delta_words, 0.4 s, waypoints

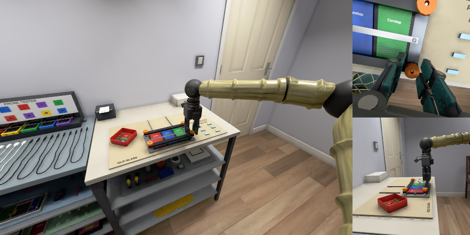R 82 411 579, 0 100 1, 96 0 29, 32. Camera 474, 0 50 87, 100 0 0

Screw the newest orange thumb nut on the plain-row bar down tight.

R right 7 near 22 tipaway 0 close 1
